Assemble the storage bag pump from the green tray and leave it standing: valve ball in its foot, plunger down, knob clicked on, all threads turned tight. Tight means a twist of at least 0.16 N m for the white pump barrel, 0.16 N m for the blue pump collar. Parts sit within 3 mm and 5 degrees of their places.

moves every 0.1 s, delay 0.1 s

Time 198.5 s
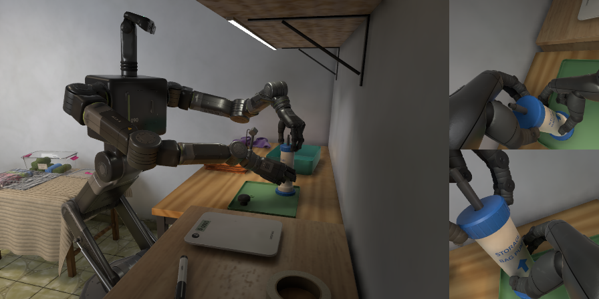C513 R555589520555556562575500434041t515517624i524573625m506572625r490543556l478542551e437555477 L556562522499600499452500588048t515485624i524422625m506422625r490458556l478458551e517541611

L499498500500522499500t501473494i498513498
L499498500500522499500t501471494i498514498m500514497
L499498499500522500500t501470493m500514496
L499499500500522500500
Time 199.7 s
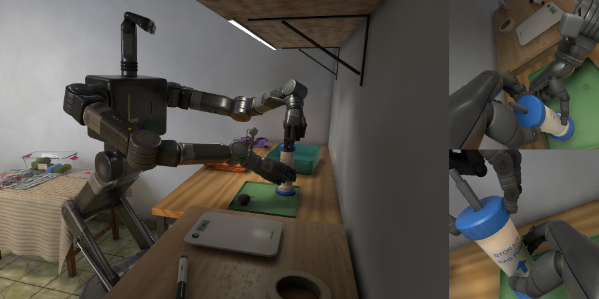C513 R555589520555556562575500434041t515516625i524572625m506571625r490543556l478542551e437555477 L556562522498600500514501599048t518485624i524422625m506422625r490457556l478458551e517537602

hold
hold
hold
Rt500531492i498485496m500489497 Lt497473494i499513498m500513497
Rt500514498i499493499m500495499 Lt498488499i499506500m500506499
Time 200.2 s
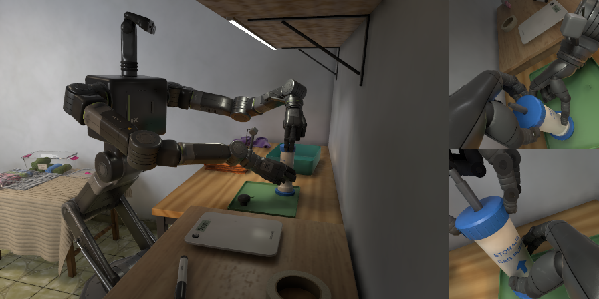C513 R555589520555557562575500434041t515516625i523573625m506571625r490543556l478542551e437555477 L556562522498600499513501599048t516485624i524422625m506422625r490457556l478458551e517538603

Rt500499500i501500500m500500501 Lt500501500i500499500m500499500
Rt500499500i500501500m500501500
Rt500499500i500502500m500502500 Lt500501500i500498500m500498500
Rt500499500i500502500m500503500 Lt499501500i500498500m500498500
Rt500497500i500504500m500504500 Lt499503500i500496500m500496500
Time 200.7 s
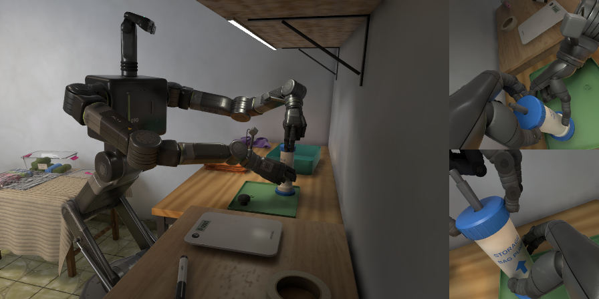C513 R555589520555557562575500434046t516513625i524575625m506573625r490543556l478542551e437555477 L556562522498600499513501599053t517488625i524420625m506420625r490457556l478458551e517538603

Rt500495499i500508500m500508500r500498504l500499502 L499499500t499507500i500494500m500493500r500500503l500502504
Rt499497500m500507500r500499503l501498506 Lt499505500r500501503l500501503
Rt499500500i500504501r500498507 Lt499503500m500497500r500502507l501502506
Rr500500504l500499502 Lt499500500r500501503l501500503
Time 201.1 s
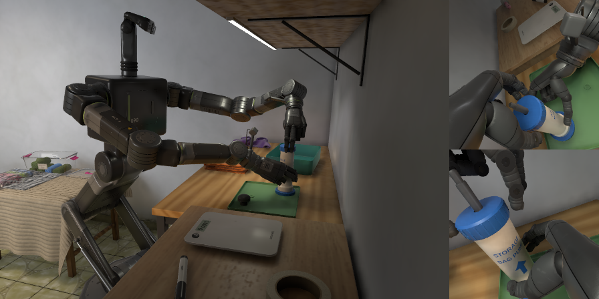C513 R555589520554557562575500434058t515509624i524582625m506581625r490542559l479540555e437555477 L557562522498600499514501599065t516494625i524414625m506414626r490458558l478460554e517537602

R496496497t500502500m500501500r500500504l500500502 L498496500r500500502l500500503
R493491493r500500502l500500502 L498492500r500500502l500500502
R487483485r500500502l501499502 L498484500
R481476477499499500500t500499500i500502500m500502500r500500502l500500502 L498476500
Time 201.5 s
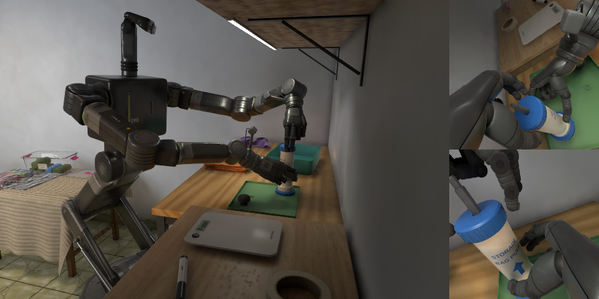C513 R554588519554557562575500434057t515511625i524582626m506582625r490541564l478539558e436555476 L556561522498600499514501599065t515493625i524414625m506414625r490459562l478460557e517537602

R477470467498497501500t500497500i500504500m500504500r500499502 L498468500r500500502l501500501
R476466460497496502500l500500501 L497463499i500501500m500501500r500501503l501500502
R476463456496495503500 L488475499500502500500
R476463455495494504500 L475497498500504499500t500491500i499504500m500505499r501500500l501500500
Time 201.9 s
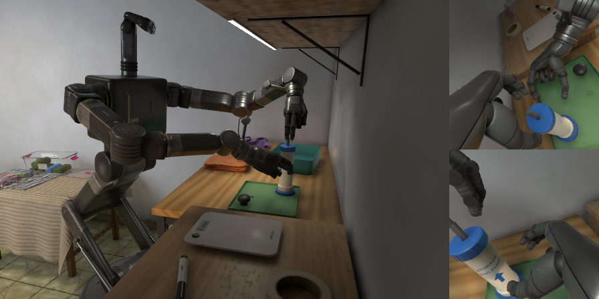C513 R546576505552559562577499436062t515508625i524586626m506586625r490540566l478539560e430547463 L556549522498600499514501599064t515493625i524414625m506414626r490460565l479461559e518532601

R476463455495494504500t500499500 L462520498500507499500t500497500i500503500m500503500r500500501
R476463455495494504500 L456530497500508500500t500495500i500503500m500503500r500500499l500500499
R476463455496494503500 L453535496500509500500t500501500i500501500m500500501r500500501l500501500e496526515
R476463454495494503500 L453536493500509500500
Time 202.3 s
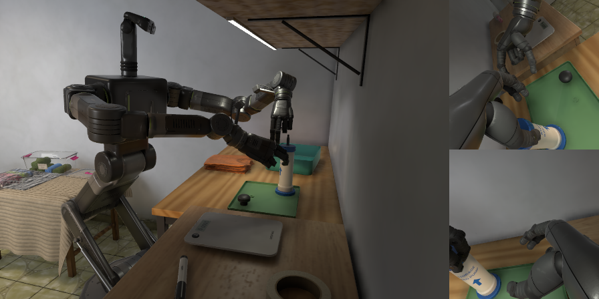C513 R537563488544566561582499442064t515507625i524586626m506586625r490540566l479539560e421531451 L542557521499600500522501597056t515488625i524417625m506418625r490460566l479461559e518538605

R476464454496494503500 L457536487500510500500m500499500l500500501
R476463455495494504500 L462536480500510500500
R477466458496494504500 L468537471500509500500
R480469463496495503500 L472537464500509500500
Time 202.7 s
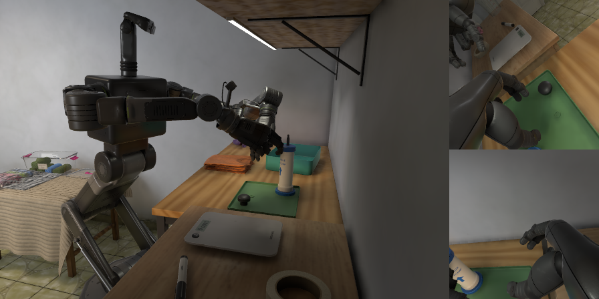C513 R528550470537571560586499449064t515507625i524586626m506586625r490540566l479539560e412522444 L527571515500600500535500594057t515489625i524418625m506417626r490460566l479461560e515546606

R485477472497496502500 L476537460500509500500
R489484481 L477536458500510499500
R494492491499498501500 L481534465500508499500
R497496497 L486531475499506499500
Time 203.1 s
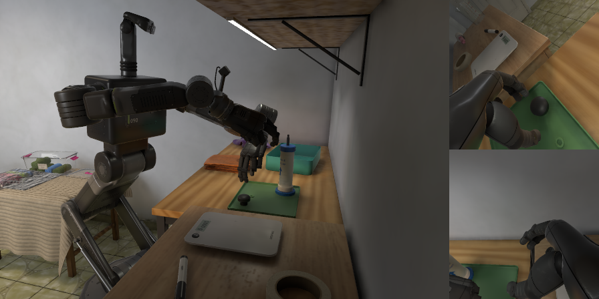C513 R523542460532574559588500452064t515507625i524586626m506586625r490540566l479539560e408519442 L518585500500600500546500589057t515489625i523418625m506417625r490460567l479461560e512553594

L492523487
hold
L499501500500500500500
hold
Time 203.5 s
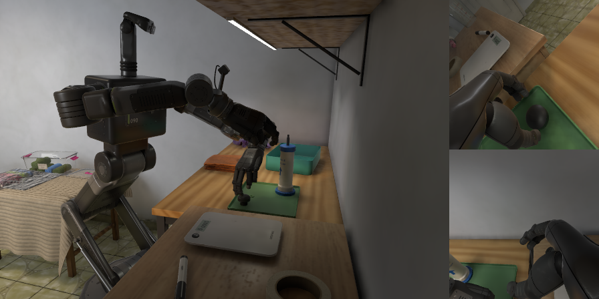C513 R523542460531574560588500453064t515507625i524586626m506586625r490540566l479539560e407519442 L515593494500600500549500587057t515489625i523418625m506417625r490460567l479461560e508556587

hold
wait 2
R500499502 L501498502
hold
hold
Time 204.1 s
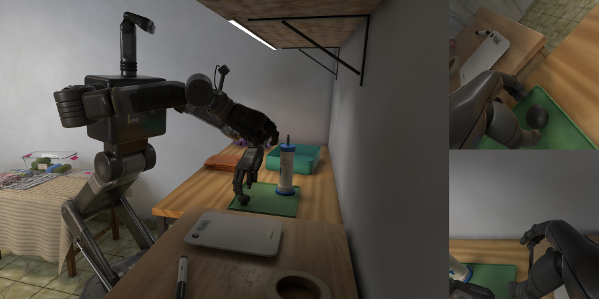C513 R523542460531574559588500453064t515507625i524586626m506586625r490540566l479539560e407519442 L516593494500600500549500587057t515489625i523418625m506417625r490460567l479461560e508556587

hold
L499504501
L499510501
L499515501
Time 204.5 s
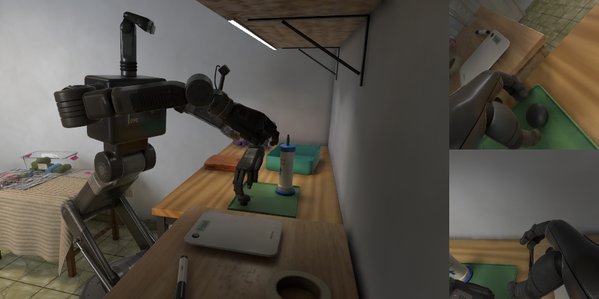C513 R523542460531574559588500453064t515507625i524586626m506586625r490540566l479539560e408519443 L516593495500600500549500587057t515489625i523418625m506417625r490460567l479461560e509556587

L499515501
L499511501
L500507501
L500503501
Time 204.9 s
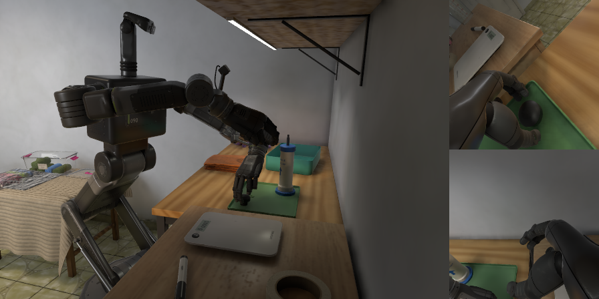C513 R523542460531574559588500453064t515507625i524586626m506586625r490540566l479539560e408519443 L516599495500600500549500587057t515489625i523418625m506417625r490460567l479461560e507559587

hold
hold
Lt500495500i500505500m500506500
Lt500489500i500511500m500511500
Lt500489500i500512500m500512500
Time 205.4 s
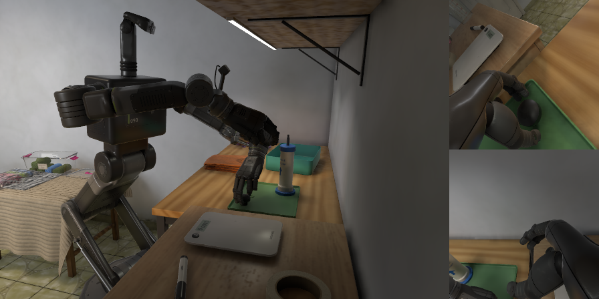C513 R523542460531574559588500453064t515507625i524586626m506586625r490540566l479539560e408519443 L516600495500600500549500587056t515489625i523418625m506418626r490460567l479461560e507559587

Lt500489500i500512500m500512500
Lt500502500i500501500m500502500
Lt501487497i499505498m500505498r500500498l500500499
Lt502473493i499510497m500509496r500500497l500500497
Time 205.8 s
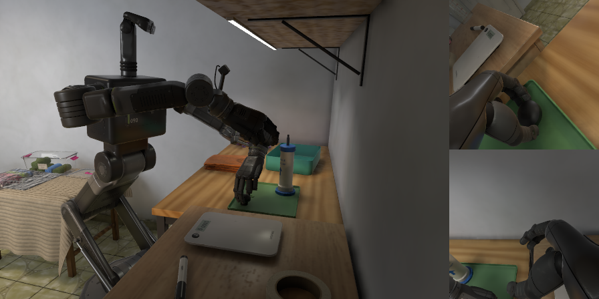C513 R523542460531574559588500453064t515507625i524586626m506586625r490540566l479539560e408519443 L516600495500600500549500587039t515482625i524428626m506428626r490460567l479461560e507559587

Lt503463488i498516496m500515494l501500497
Lt503466489i498517496r500500497
Lt503466488i498519495m499518493r500500497l501499497
hold
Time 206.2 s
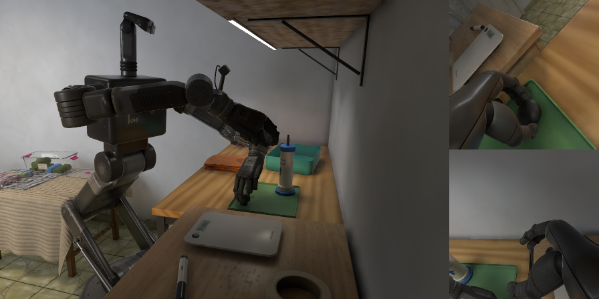C513 R523542460531574559588500453064t515507625i524586626m506586625r490540566l479539560e408519443 L516600495500600500549500587036t516479624i524428625m507428625r490460563l479461557e507559587

Lr500500497
Lr500500497l500500498
L499497501
L499491501r499499497l500500498
